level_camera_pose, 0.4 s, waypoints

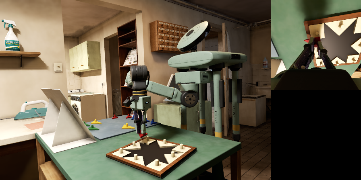R 17 223 784, 1 100 0, 64 0 -77, 9. Base. Camera 294, 0 6 100, 100 5 0
R504556446501600500564500423009 B500500500

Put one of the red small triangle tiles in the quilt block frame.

R505557438500600500565500424000
